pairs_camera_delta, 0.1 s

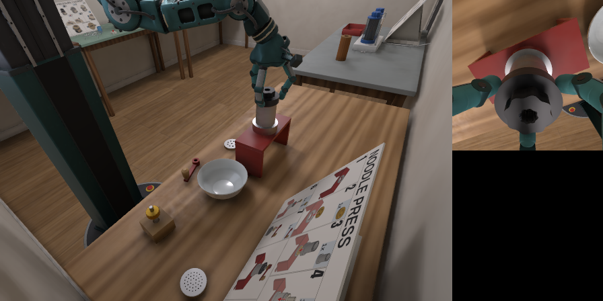R 115 -153 659, 5 77 64, -100 6 1, 62, tips 0 -39 152, 35 20 152, -33 19 152. Base. Camera 526, -5 -77 -64

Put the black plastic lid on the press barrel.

position x=+0 y=+0 z=+1 rotation rx=+0.1 ry=-0.4 rz=+0.0 grip=-14 thumb thumb_x=+0 thumb_y=+3 thumb_z=-1 index index_x=-4 index_y=-2 index_z=-1 middle middle_x=+4 middle_y=-2 middle_z=+0 | base forward=+0 left=+0 turn_left=+0.0
